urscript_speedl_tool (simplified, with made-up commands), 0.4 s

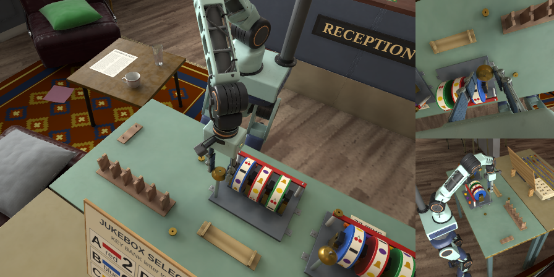R 70 684 460, 1 100 0, -85 1 53, 47. Base. Camera 855, 4 76 65, 100 -5 0

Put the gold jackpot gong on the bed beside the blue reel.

speedl(in_tool([-0.002, 0.001, 0.006, 0.00, 0.00, 0.00]), a=5)
rq_move(186)
set_base([0.000, 0.000, 0.000])
